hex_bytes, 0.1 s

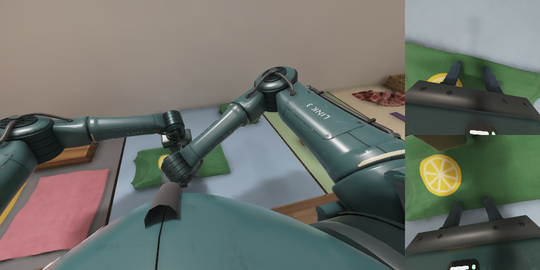R -76 489 229, -8 94 34, 98 1 21, 49. L -104 490 362, -6 97 24, 98 0 22, 50. Base. Head -12 48. Camera 508, 0 74 67, 100 0 0

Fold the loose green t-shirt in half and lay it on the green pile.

8048008018008008009D27FB7F98017FC80B7FF9C5800800800800800
